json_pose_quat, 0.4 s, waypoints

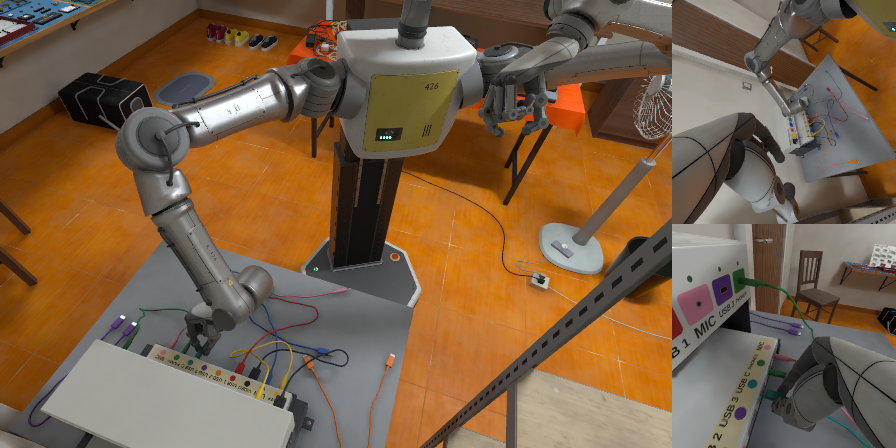R 483 -566 59, 40 -20 -90, -60 -79 -9, 0, tips 17 41 133, 17 62 135, 7 49 68, -11 46 60. L 431 50 558, 52 -2 -85, 12 99 5, 17, tips 16 -28 122, 18 -74 124, 6 -47 80, -11 -44 71. Base. Camera 879 -369 923, -63 17 -76, 21 98 4
{"right": {"position": [0.483, -0.566, 0.059], "rotation": [0.031, 0.919, -0.321, 0.227], "gripper": 0.000, "thumb": [0.017, 0.041, 0.133], "index": [0.017, 0.062, 0.135], "middle": [0.007, 0.049, 0.068], "ring": [-0.011, 0.046, 0.060]}, "left": {"position": [0.431, 0.050, 0.558], "rotation": [0.270, 0.064, 0.961, 0.009], "gripper": 0.017, "thumb": [0.016, -0.028, 0.122], "index": [0.018, -0.074, 0.124], "middle": [0.006, -0.047, 0.080], "ring": [-0.011, -0.044, 0.071]}, "base": [0.000, 0.000, 0.000]}

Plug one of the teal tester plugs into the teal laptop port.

{"right": {"position": [0.490, -0.570, 0.058], "rotation": [0.034, 0.921, -0.313, 0.228], "thumb": [0.030, 0.081, 0.110], "index": [0.027, 0.023, 0.112], "middle": [0.007, 0.048, 0.068], "ring": [-0.011, 0.045, 0.061]}, "left": {"position": [0.432, 0.049, 0.558], "rotation": [0.270, 0.063, 0.961, 0.011]}}
